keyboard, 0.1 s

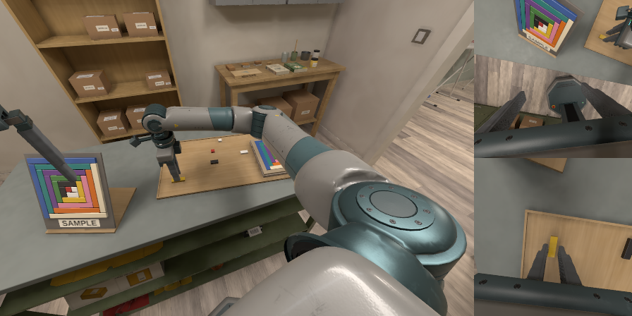R -241 538 458, 0 100 0, -20 0 98, 23. L -375 257 175, 0 100 0, 77 0 64, 128. Base. Head -40 44. Camera 1440, 0 69 72, 100 0 0

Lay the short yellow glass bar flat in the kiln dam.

R> f4
